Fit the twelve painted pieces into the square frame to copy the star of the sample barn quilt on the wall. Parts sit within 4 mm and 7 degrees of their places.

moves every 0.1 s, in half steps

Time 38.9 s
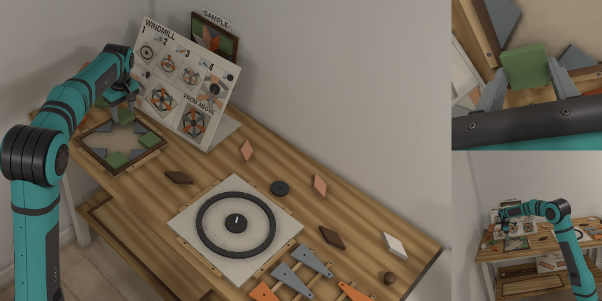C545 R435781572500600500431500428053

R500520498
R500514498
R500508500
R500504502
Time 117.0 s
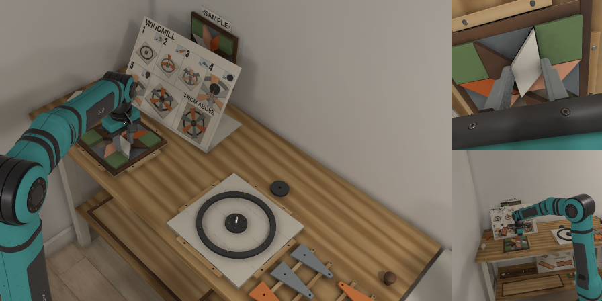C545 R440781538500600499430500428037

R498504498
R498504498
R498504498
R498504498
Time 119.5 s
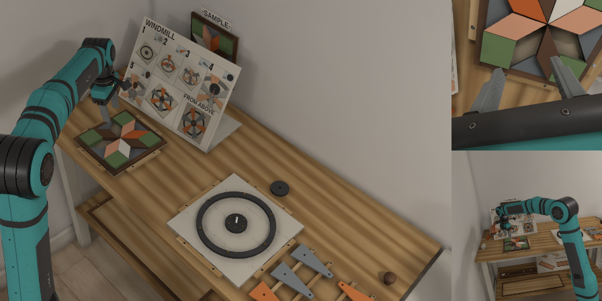C545 R426769565508600498483500401062

R411496648501408488500
R422496653503408488500
R440496659505406488500
R465498663505406490500
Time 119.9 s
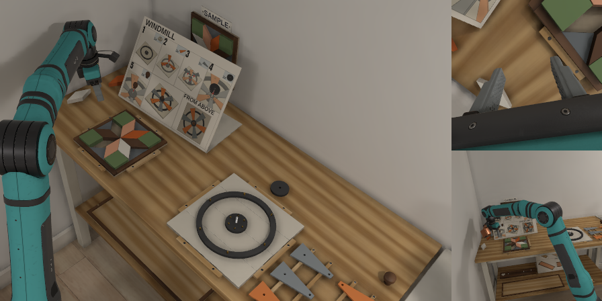C545 R413769590514599505534500406062

R493498666507406491500
R520500657509412491500
R540504641509420493500
R551508614509432493500
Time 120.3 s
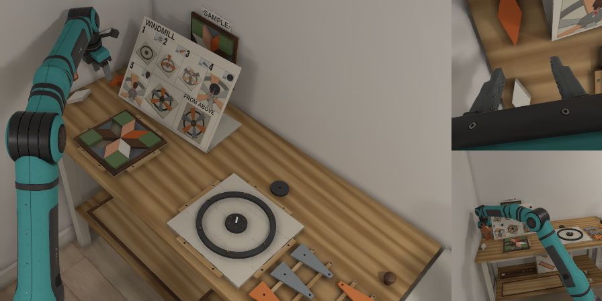C545 R413769616513598515576500435062

R549516587509446495500
R538520560506462497500
R527522533
R515518516
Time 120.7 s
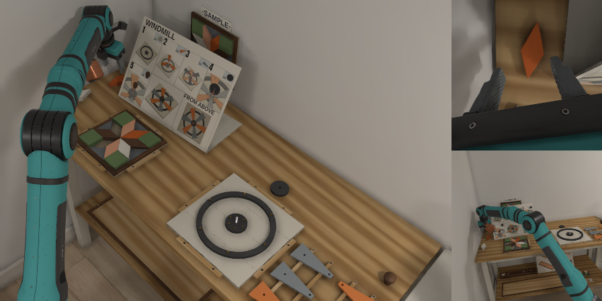C545 R420773628511597521590500456062

hold
hold
hold
hold
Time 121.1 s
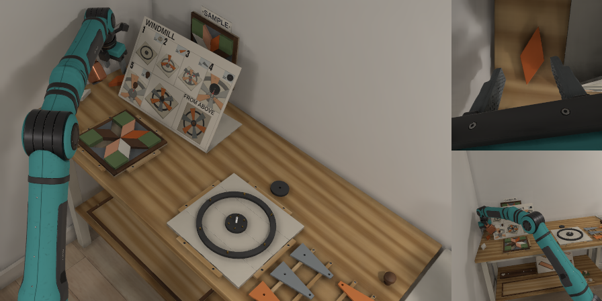C545 R421774629511597521590500457062

R502512502
R503528508502500500500
R503542510
R503546508
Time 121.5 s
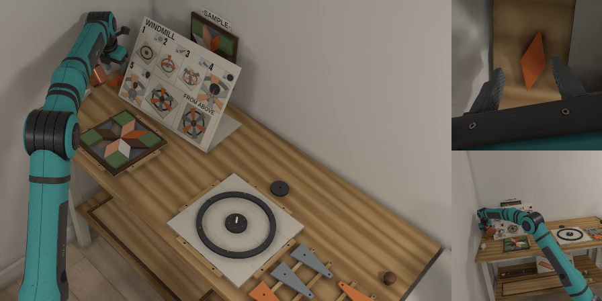C545 R421779630511597522590500457062

R502538504
R500530500
R500522498
R500512498
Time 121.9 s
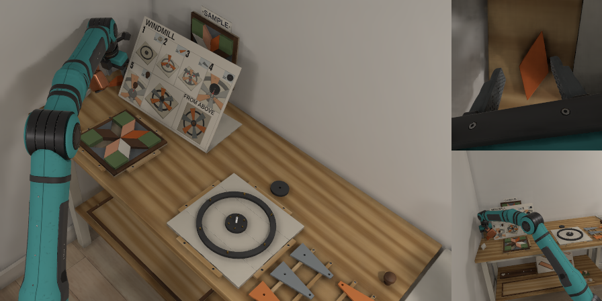C545 R421785631511597522590500457062

R500506498
hold
hold
R500496498500502500469
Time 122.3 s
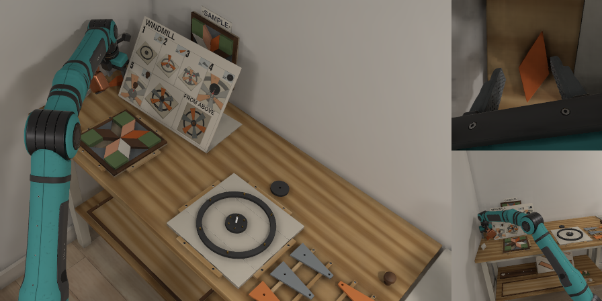C545 R421786631511597522590500457062

hold
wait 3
R498496498500500500493
R498494496500500500504
R498484496
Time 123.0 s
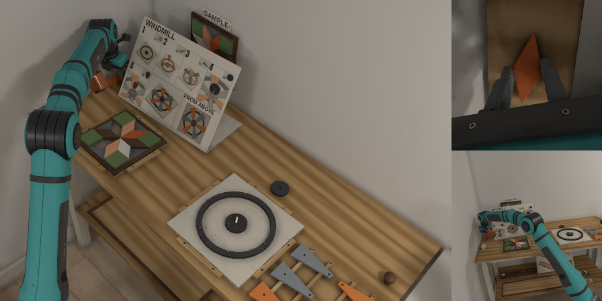C545 R421785631511597522590500456037

R500472496
R500454498
R500444498
R498454498
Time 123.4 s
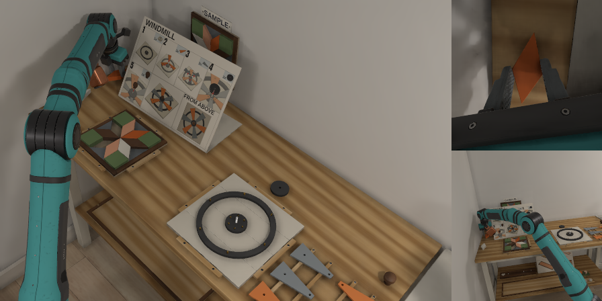C545 R421779631511597522590500456037

hold
hold
hold
hold
R499484494
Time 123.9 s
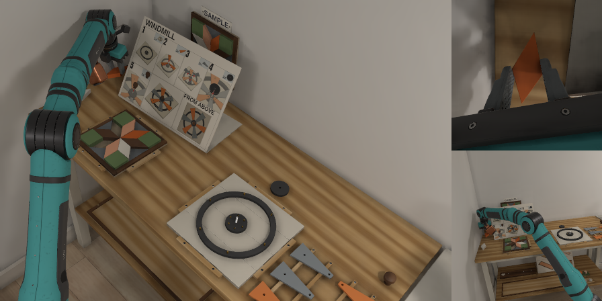C545 R421777631511597522590500456037

R495470487
R485458468
R473454447
R462456418500502500500
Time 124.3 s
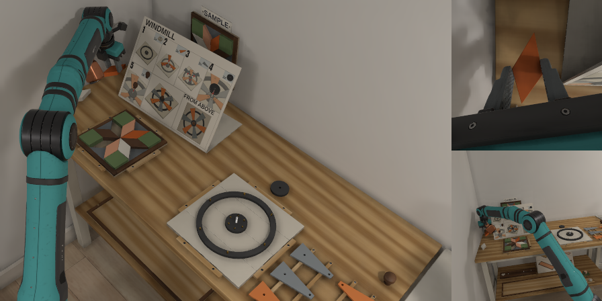C545 R419772626511597522590500456037

R457462391500504500500
R462472363500508500500
R472482342500512500500
R487490330500516500500
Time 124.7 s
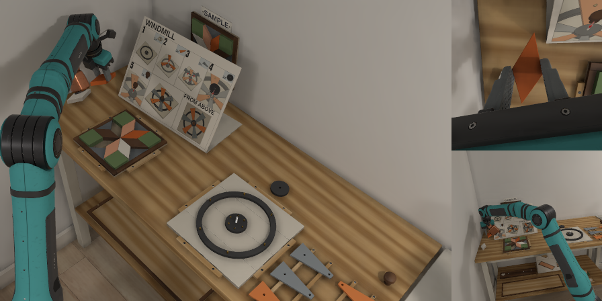C545 R413768604512597522587500452037

R504494325498520500500
R522496325498520502500
R536498327498520502500
R544500326498520502500
